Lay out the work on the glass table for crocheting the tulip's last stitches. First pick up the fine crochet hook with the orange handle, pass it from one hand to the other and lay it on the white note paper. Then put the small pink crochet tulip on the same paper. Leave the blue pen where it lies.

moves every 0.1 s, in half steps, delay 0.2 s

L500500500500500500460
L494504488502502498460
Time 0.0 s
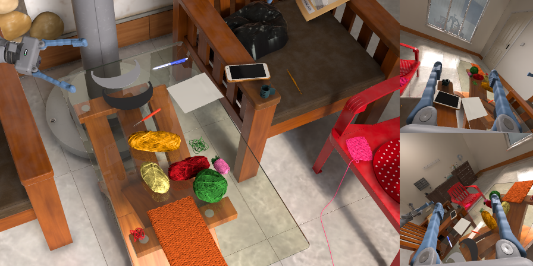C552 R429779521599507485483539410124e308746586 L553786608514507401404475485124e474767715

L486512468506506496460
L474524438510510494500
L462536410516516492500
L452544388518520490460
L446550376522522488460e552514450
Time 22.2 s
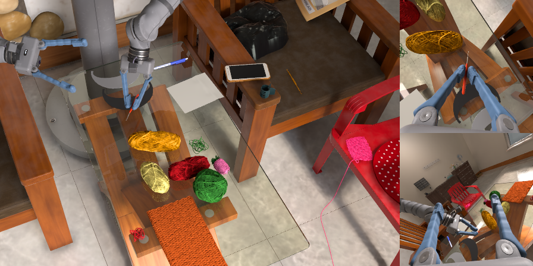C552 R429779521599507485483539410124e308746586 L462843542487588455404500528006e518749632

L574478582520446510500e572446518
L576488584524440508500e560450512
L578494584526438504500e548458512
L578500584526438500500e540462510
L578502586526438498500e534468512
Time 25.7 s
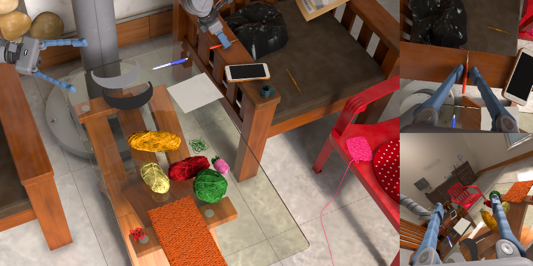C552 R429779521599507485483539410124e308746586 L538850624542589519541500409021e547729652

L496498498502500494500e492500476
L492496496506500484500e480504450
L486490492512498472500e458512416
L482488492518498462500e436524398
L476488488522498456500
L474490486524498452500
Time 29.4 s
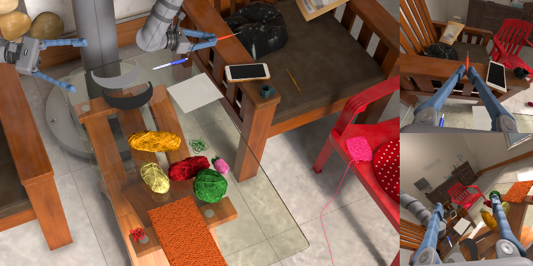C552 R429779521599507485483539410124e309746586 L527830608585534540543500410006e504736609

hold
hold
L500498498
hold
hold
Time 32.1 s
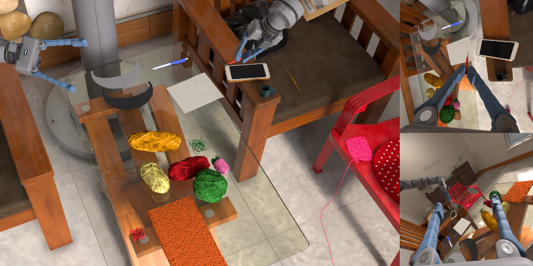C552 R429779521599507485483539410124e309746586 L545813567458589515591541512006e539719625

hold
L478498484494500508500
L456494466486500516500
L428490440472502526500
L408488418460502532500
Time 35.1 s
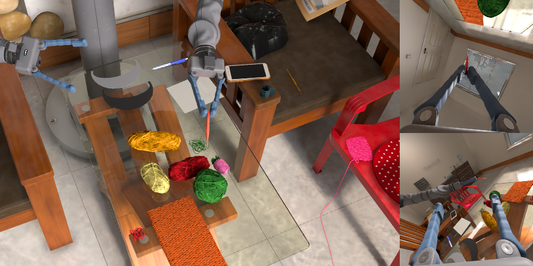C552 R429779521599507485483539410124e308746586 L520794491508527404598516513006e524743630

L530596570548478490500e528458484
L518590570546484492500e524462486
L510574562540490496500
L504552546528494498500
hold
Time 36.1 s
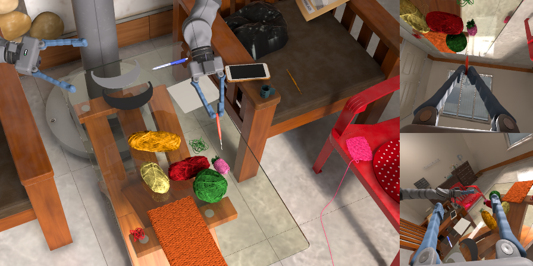C552 R429779521599507485483539410124e309746586 L526814506525557422595500530006e529734627

L502514492502500502500
L506532484504500502500
L508552476508500502500
L508566472510500504500
L508572470510500504500
L508572472510500504500
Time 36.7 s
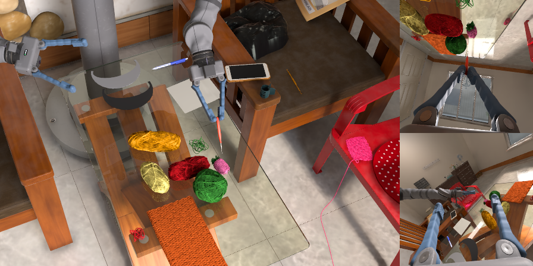C552 R429779521599507485483539410124e308746586 L526819504524559423595500530006e524736622

L506562480504500500500
L504550490498500498500
L502540498492498496500
L498538506490498496500
L496534514
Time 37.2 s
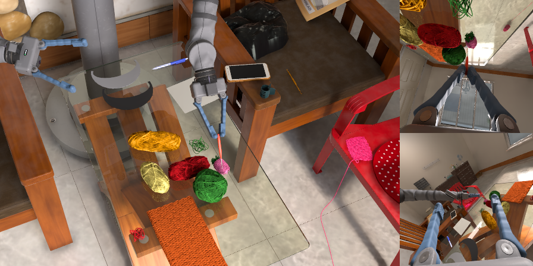C552 R429779521599507485483539410124e309746586 L528831500523562425596500530006e507741615

L498530520
L500524522500500500500
L500520522502500500500
L500514526
L502508526504498502500
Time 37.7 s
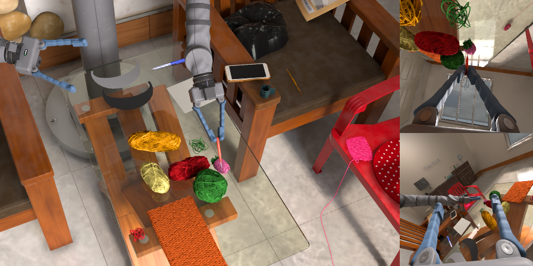C552 R429779521599507485483539410124e308746586 L527837502525559423595500530006e502746616

L504498520510498504500
L504492510520498508500
L506490502526500510500
L506492500524500508500
hold
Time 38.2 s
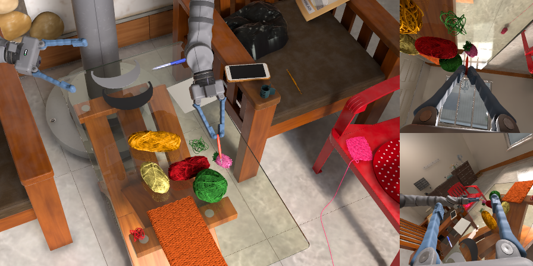C552 R429779521599507485483539410124e308746586 L528838506524564427595500532006e510742618

hold
hold
hold
hold
L502504500490500498500
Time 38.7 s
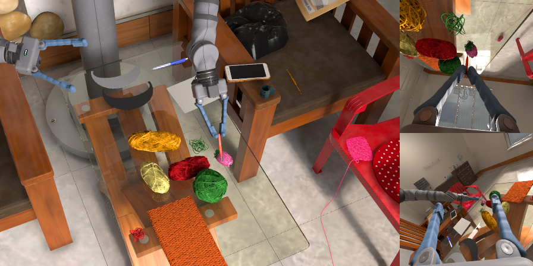C552 R429779521599507485483539410124e309746586 L528837506522570433595500531006e511738614

L504506500482498494500
L508512504474498492500
L512510502476498492500
L514508504
L512504506492498496500
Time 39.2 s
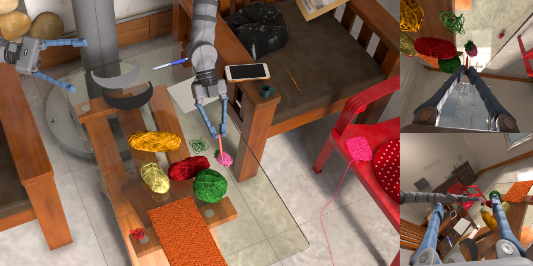C552 R429779521599507485483539410124e309746586 L529838506524564427595500532006e508744618

L506502512e514502512
L502498510506498500500e530486504
L502492506516500504500
L502490500524500510500
L504490498530500512500
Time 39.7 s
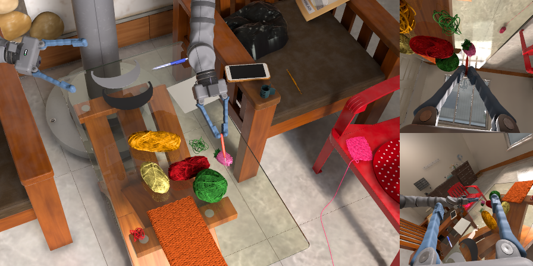C552 R429779521599507485483539410124e309746586 L531838507527560425594500533006e509745620

L506490502532500512500
L506488506532500512500
L504488512530498510500
L500490518526498510500
L498494516520498508500
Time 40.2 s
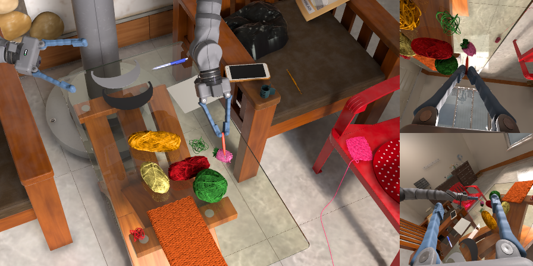C552 R429779521599507485483539410124e309746586 L532836507522575437594500533006e513733612

hold
L498498506
hold
hold
hold
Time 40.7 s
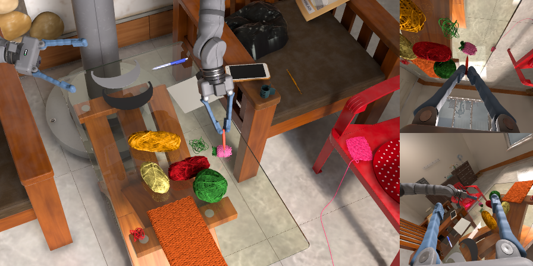C552 R429779521599507485483539410124e309746586 L532835509520582446594500534006e514730610

L498502498498500500500
L498502496
L498500498500500500500
L500498504504500502500
L502496510510500504500
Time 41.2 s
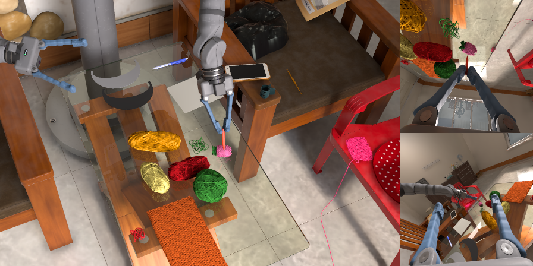C552 R429779521599507485483539410124e309746586 L531835509520581445594500534006e514730610

L502496516514500504500e506484492
L498498522512500504500e516478498
L496498526
L496500532
L496500534502498502500
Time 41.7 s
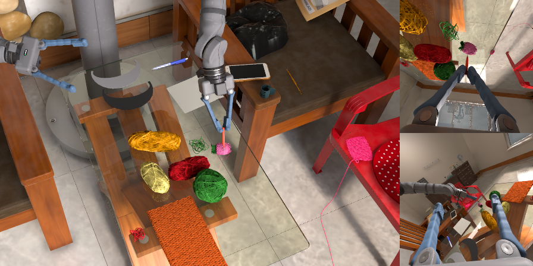C552 R429779521599507485483539410124e309746586 L531835511518585450594500534006e516727610

hold
L498498514
hold
hold
hold
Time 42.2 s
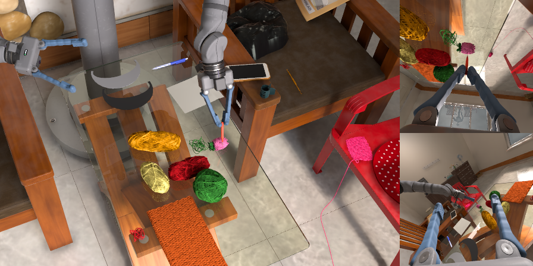C552 R429779521599507485483539410124e309746586 L531835516518586451594500535006e522725612

hold
L496500492500502500500
L490500486
L484500486500504500500
L482502490
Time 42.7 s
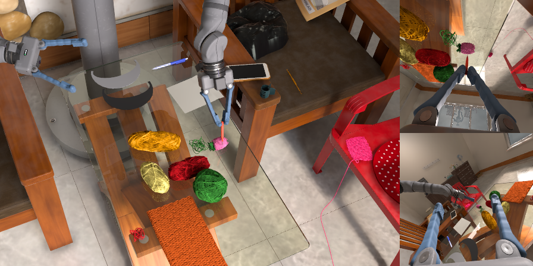C552 R429779521599507485483539410124e309746586 L530835515517586451594500534006e521725611

L486502500
L492500510
L496500520
L500500528
L502500532500498500500e532486516
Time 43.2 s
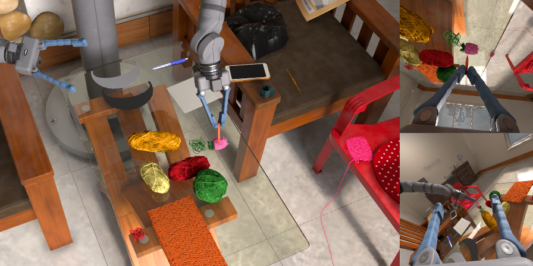C552 R429779521599507485483539410124e309746586 L528835516517586451594500533006e521725611

L502500534
L502500534
L500500532500498500500
L500500524
hold
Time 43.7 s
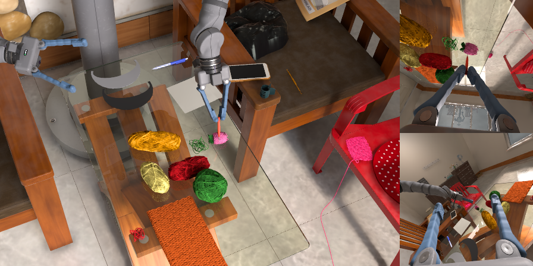C552 R429779521599507485483539410124e309746586 L529835522518586451594500534006e527723615

hold
hold
hold
L512500498500498500500
L520498498500496500500
L518498502
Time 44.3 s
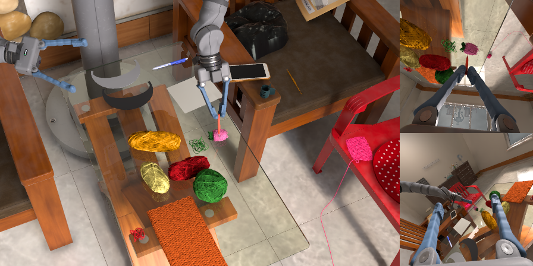C552 R429779521599507485483539410124e309746586 L528835524518586451594500534006e528723616

L506500510
L496500518
L488502524
L486500528
L484500530
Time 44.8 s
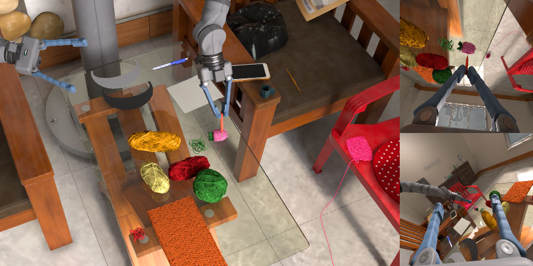C552 R429779521599507485483539410124e309746586 L530835525519586452593500536006e530723618

L482500528500502500500e518496518
L484500528e516496516
L488500520e512496510
hold
hold
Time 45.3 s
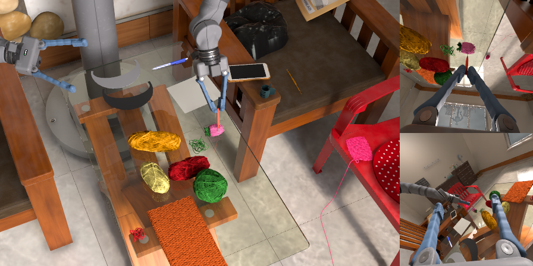C552 R429779521599507485483539410124e309746586 L527835531519585452594500535006e534723622

hold
hold
L500500496
L498500492
L496500496
